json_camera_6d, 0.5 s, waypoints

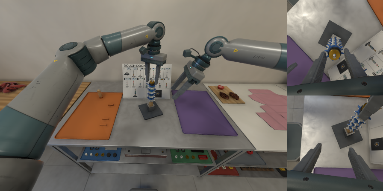R 169 -18 539, -42 65 63, 15 -64 76, 74. L 51 -90 600, 0 76 64, -85 -34 41, 49. Base. Head 1 40. Camera 589, 0 -77 -64
{"right": {"position": [0.169, -0.018, 0.539], "rotation": [-0.896, -0.409, -0.170, 0.148, -0.637, 0.756], "gripper": 0.074}, "left": {"position": [0.051, -0.090, 0.600], "rotation": [-0.533, 0.546, -0.646, -0.846, -0.342, 0.409], "gripper": 0.049}, "base": [0.000, 0.000, 0.000], "head": [0.025, 0.692]}

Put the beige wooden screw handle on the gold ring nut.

{"right": {"position": [0.170, -0.018, 0.539], "rotation": [-0.897, -0.408, -0.169, 0.148, -0.638, 0.756], "gripper": 0.074}, "left": {"position": [0.036, -0.132, 0.643], "rotation": [-0.377, 0.598, -0.707, -0.926, -0.244, 0.287], "gripper": 0.049}, "base": [0.000, 0.000, 0.000], "head": [0.028, 0.693]}
